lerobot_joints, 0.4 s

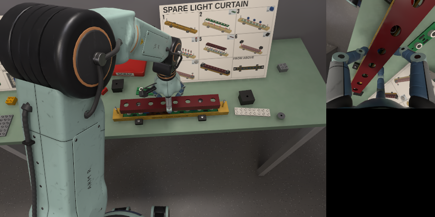R joints 24 20 108 5 43 -27, 409 -184 68, 0 0 -100, 100 1 0, 60, tips 0 -39 146, 32 20 146, -32 19 146. Torso joints 253. Base. Camera -29 -196 722, 53 5 -85, -3 -100 -7
{"j1.pos": 23.5, "j2.pos": 20.5, "j3.pos": 108.3, "j4.pos": 5.2, "j5.pos": 43.1, "j6.pos": -27.4, "grip.pos": 42, "thumb_x.pos": 0.0, "thumb_y.pos": -39.3, "thumb_z.pos": 146.3, "index_x.pos": 32.1, "index_y.pos": 19.7, "index_z.pos": 146.0, "middle_x.pos": -32.3, "middle_y.pos": 19.2, "middle_z.pos": 146.4, "t1.pos": 252.6, "forward.pos": 0.0, "left.pos": 0.0, "turn_left.pos": 0.0}

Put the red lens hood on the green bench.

{"j1.pos": 20.7, "j2.pos": 15.4, "j3.pos": 107.5, "j4.pos": 4.2, "j5.pos": 48.8, "j6.pos": -24.0, "grip.pos": 32, "thumb_x.pos": 0.0, "thumb_y.pos": -24.0, "thumb_z.pos": 141.9, "index_x.pos": 24.9, "index_y.pos": 9.2, "index_z.pos": 142.9, "middle_x.pos": -26.9, "middle_y.pos": 10.1, "middle_z.pos": 144.1, "t1.pos": 252.7, "forward.pos": 0.0, "left.pos": 0.1, "turn_left.pos": 0.0}
